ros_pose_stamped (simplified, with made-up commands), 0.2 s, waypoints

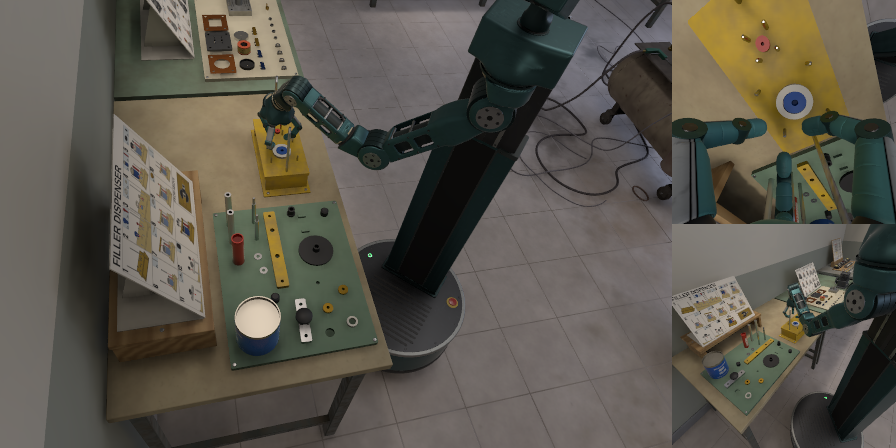R 161 -533 897, 0 -1 -100, 26 97 -1, 45, tips 0 -30 138, 27 15 139, -27 15 139. Base. Camera 1084 73 1974, -56 -22 -80, -51 85 13
pose: {position: {x: 0.1608, y: -0.5328, z: 0.8975}, orientation: {x: 0.129, y: 0.992, z: -0.005, w: 0.003}}
gripper: {position: 0.0445}
thumb: {thumb_x: 0.0000, thumb_y: -0.0299, thumb_z: 0.1383}
index: {index_x: 0.0267, index_y: 0.0154, index_z: 0.1386}
middle: {middle_x: -0.0268, middle_y: 0.0155, middle_z: 0.1388}
base: {forward: 0.0000, left: 0.0000, turn_left: 0.000}

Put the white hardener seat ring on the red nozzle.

pose: {position: {x: 0.1975, y: -0.5431, z: 0.9393}, orientation: {x: 0.116, y: 0.993, z: 0.000, w: 0.003}}
gripper: {position: 0.0457}
thumb: {thumb_x: 0.0000, thumb_y: -0.0349, thumb_z: 0.1413}
index: {index_x: 0.0257, index_y: 0.0144, index_z: 0.1366}
middle: {middle_x: -0.0258, middle_y: 0.0145, middle_z: 0.1368}
